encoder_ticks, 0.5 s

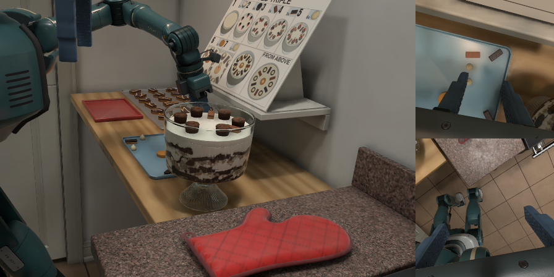R joints 159 61 -110 111 -43 116 -125, 280 -281 394, 0 1 -100, 0 -100 -1, 110. L joints 114 44 -114 105 -93 76 -99, 511 220 145, 29 11 -95, 35 -94 0, 48. Torso joints 399. Camera 391 -877 487, 12 93 -35, 99 -10 7
3855,2739,793,3307,1555,3363,626,110,3345,2549,752,3242,986,2910,917,48,399

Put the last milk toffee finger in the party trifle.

3855,2739,794,3307,1555,3363,626,110,3234,2545,695,3192,844,2837,1064,48,399
